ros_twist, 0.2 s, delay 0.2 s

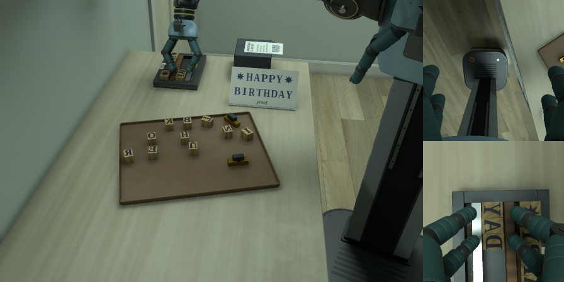R 75 -671 46, 40 14 -91, 33 -94 0, 34, tips 19 -25 131, 19 25 131, -19 24 131, -19 -25 131. L 404 -80 326, 0 0 -100, 0 -100 0, 112, tips 19 66 131, 19 -66 131, -19 -66 131, -19 66 131. Base. Camera 1010 -82 629, -70 -37 -61, -47 88 1

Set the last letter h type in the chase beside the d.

right_twist: {linear: {x: 0.013, y: 0.013, z: 0.090}, angular: {x: 0.02, y: -0.03, z: 0.11}}
right_gripper: {position: 0.034}
right_thumb: {thumb_x: 0.000, thumb_y: 0.000, thumb_z: 0.000}
right_index: {index_x: 0.000, index_y: 0.000, index_z: 0.000}
right_middle: {middle_x: 0.000, middle_y: 0.000, middle_z: 0.000}
right_ring: {ring_x: 0.000, ring_y: 0.000, ring_z: 0.000}
left_twist: {linear: {x: 0.000, y: 0.000, z: 0.000}, angular: {x: 0.00, y: 0.00, z: 0.00}}
left_gripper: {position: 0.112}
left_thumb: {thumb_x: 0.000, thumb_y: 0.000, thumb_z: 0.000}
left_index: {index_x: 0.000, index_y: 0.000, index_z: 0.000}
left_middle: {middle_x: 0.000, middle_y: 0.000, middle_z: 0.000}
left_ring: {ring_x: 0.000, ring_y: 0.000, ring_z: 0.000}
cmd_vel: {linear: {x: 0.000, y: 0.000}, angular: {z: 0.00}}
